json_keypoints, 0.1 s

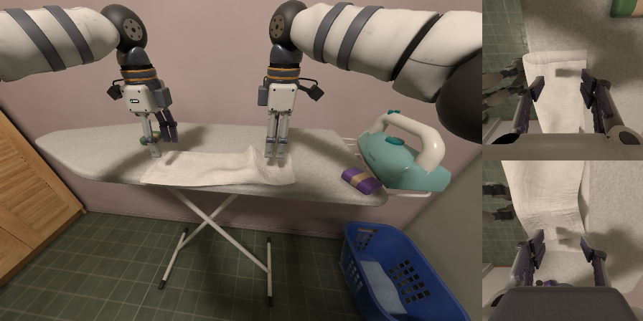R 522 -51 948, 1 0 -100, 100 -3 1, 65. L 510 236 944, 2 -1 -100, 100 -5 2, 65. Camera 155 6 1150, 82 6 -58, 7 -100 0
{"right": {"points": [520.6, -50.9, 1067.9, 479.9, -49.4, 947.4, 564.5, -52.4, 948.5]}, "left": {"points": [507.9, 237.5, 1064.3, 552.5, 233.9, 945.2, 467.9, 238.3, 943.5]}}

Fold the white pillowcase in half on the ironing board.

{"right": {"points": [525.9, -49.4, 1067.4, 483.6, -48.3, 947.4, 568.2, -52.0, 947.4]}, "left": {"points": [513.2, 234.8, 1062.3, 555.7, 232.5, 942.4, 471.0, 236.1, 942.3]}}
